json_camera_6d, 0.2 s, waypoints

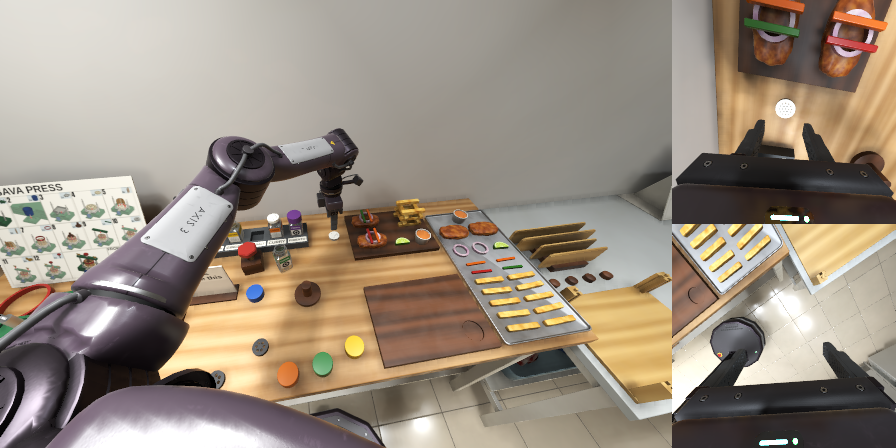R 580 227 268, 0 71 70, 94 24 -25, 110. L -14 -13 774, 0 71 70, 23 68 -70, 54. Base. Head 20 44. Camera 619, 0 -71 -70
{"right": {"position": [0.580, 0.227, 0.268], "rotation": [0.345, -0.658, 0.669, 0.939, 0.242, -0.246], "gripper": 0.110}, "left": {"position": [-0.014, -0.013, 0.774], "rotation": [0.973, -0.159, 0.164, 0.229, 0.681, -0.695], "gripper": 0.054}, "base": [0.000, 0.000, 0.000], "head": [0.352, 0.775]}

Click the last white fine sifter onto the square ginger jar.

{"right": {"position": [0.580, 0.226, 0.268], "rotation": [0.345, -0.658, 0.669, 0.939, 0.242, -0.246], "gripper": 0.110}, "left": {"position": [-0.007, 0.007, 0.796], "rotation": [0.973, -0.164, 0.161, 0.230, 0.683, -0.694], "gripper": 0.054}, "base": [0.000, 0.000, 0.000], "head": [0.351, 0.775]}
